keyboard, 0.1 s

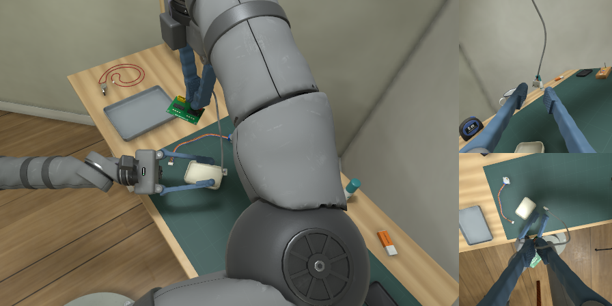R -28 355 362, 0 100 0, 55 0 -83, 2. L -7 573 350, 100 -8 -1, 3 49 -87, 30. Camera 1496, 6 81 58, 100 -7 0

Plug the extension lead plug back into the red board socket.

R> x2 L> d7 f1 w1
